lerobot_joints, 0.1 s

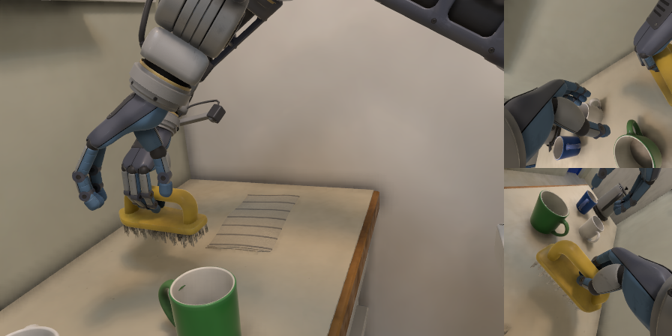R joints 4 51 -1 72 43 65 -112, 786 -69 130, 0 0 -100, 6 100 0, 0, tips 13 34 103, 17 47 104, 4 41 102, -10 43 102. L joints -7 21 10 111 -59 32 89, 715 62 209, 0 0 -100, -90 -44 0, 61, tips 13 -2 105, 17 -77 105, 3 -76 105, -10 -77 102. Torso joints 571. Camera 403 418 374, 38 -87 -32, -92 -37 -9
{"right_j1.pos": 3.6, "right_j2.pos": 50.6, "right_j3.pos": -0.7, "right_j4.pos": 72.2, "right_j5.pos": 42.6, "right_j6.pos": 64.7, "right_j7.pos": -111.8, "right_grip.pos": 0, "right_thumb_x.pos": 13.4, "right_thumb_y.pos": 34.1, "right_thumb_z.pos": 102.5, "right_index_x.pos": 17.0, "right_index_y.pos": 46.9, "right_index_z.pos": 104.4, "right_middle_x.pos": 3.7, "right_middle_y.pos": 41.0, "right_middle_z.pos": 102.5, "right_ring_x.pos": -10.1, "right_ring_y.pos": 42.9, "right_ring_z.pos": 101.6, "left_j1.pos": -6.7, "left_j2.pos": 21.2, "left_j3.pos": 9.9, "left_j4.pos": 111.1, "left_j5.pos": -59.2, "left_j6.pos": 32.0, "left_j7.pos": 88.9, "left_grip.pos": 76, "left_thumb_x.pos": 12.5, "left_thumb_y.pos": -2.2, "left_thumb_z.pos": 104.7, "left_index_x.pos": 17.3, "left_index_y.pos": -76.5, "left_index_z.pos": 105.2, "left_middle_x.pos": 3.1, "left_middle_y.pos": -76.0, "left_middle_z.pos": 104.9, "left_ring_x.pos": -10.5, "left_ring_y.pos": -76.6, "left_ring_z.pos": 102.2, "t1.pos": 570.7}

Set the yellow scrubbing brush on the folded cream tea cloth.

{"right_j1.pos": 4.1, "right_j2.pos": 49.9, "right_j3.pos": -0.9, "right_j4.pos": 73.7, "right_j5.pos": 43.3, "right_j6.pos": 63.5, "right_j7.pos": -111.5, "right_grip.pos": 0, "right_thumb_x.pos": 14.2, "right_thumb_y.pos": 47.8, "right_thumb_z.pos": 97.4, "right_index_x.pos": 16.5, "right_index_y.pos": 35.7, "right_index_z.pos": 100.0, "right_middle_x.pos": 3.7, "right_middle_y.pos": 41.0, "right_middle_z.pos": 102.8, "right_ring_x.pos": -9.7, "right_ring_y.pos": 40.1, "right_ring_z.pos": 100.7, "left_j1.pos": -6.7, "left_j2.pos": 21.2, "left_j3.pos": 9.9, "left_j4.pos": 111.1, "left_j5.pos": -59.2, "left_j6.pos": 32.0, "left_j7.pos": 89.0, "left_grip.pos": 76, "left_thumb_x.pos": 12.6, "left_thumb_y.pos": -2.2, "left_thumb_z.pos": 104.6, "left_index_x.pos": 17.2, "left_index_y.pos": -76.7, "left_index_z.pos": 105.2, "left_middle_x.pos": 3.1, "left_middle_y.pos": -76.2, "left_middle_z.pos": 105.0, "left_ring_x.pos": -10.4, "left_ring_y.pos": -76.8, "left_ring_z.pos": 102.2, "t1.pos": 570.8}
